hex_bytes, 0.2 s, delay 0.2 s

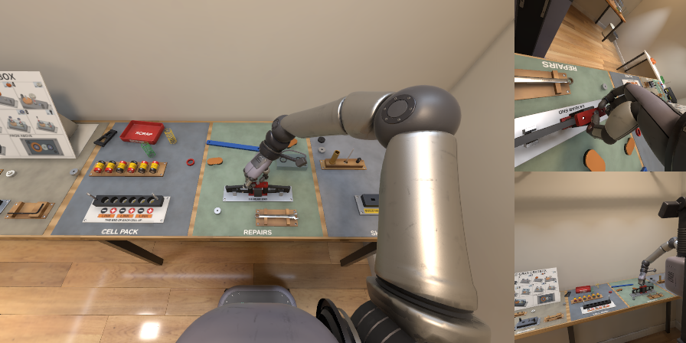R -1 550 323, 0 100 1, -83 1 -56, 7, tips 14 25 90, 15 53 91, 5 36 62, -8 33 55. Base. Head 0 56. Camera 619, 0 83 56, 100 0 0

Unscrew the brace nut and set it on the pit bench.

7F07F87FF7F080CD1AE8A800800800800800800800800800800800800800800800800800
